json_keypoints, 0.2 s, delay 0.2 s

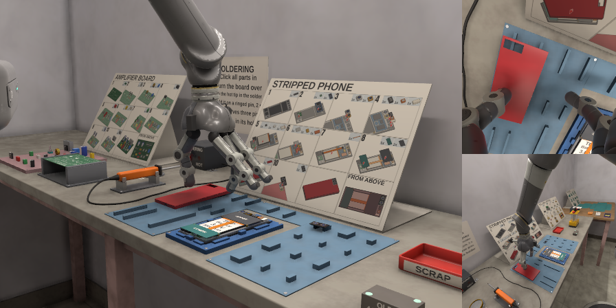R 529 320 50, 5 1 -100, 62 -78 3, 85, tips 0 -56 176, 30 124 158, 0 52 178, -30 125 156. Base. Camera 204 -671 308, 35 92 -19, 94 -35 0
{"arm": {"points": [522.8, 319.3, 170.2, 496.1, 360.9, 49.0, 561.0, 278.9, 51.7], "thumb": [0.0, -55.6, 175.7], "index": [30.3, 123.7, 158.0], "middle": [0.0, 52.3, 177.7], "ring": [-30.3, 125.2, 156.3]}, "base": [0.0, 0.0, 0.000]}

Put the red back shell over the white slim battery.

{"arm": {"points": [512.4, 363.1, 157.5, 498.5, 411.3, 36.7, 536.6, 314.4, 38.6], "thumb": [0.0, -55.6, 175.4], "index": [30.3, 125.0, 157.4], "middle": [0.0, 52.1, 177.6], "ring": [-30.3, 125.3, 156.2]}, "base": [0.1, 0.0, 0.000]}
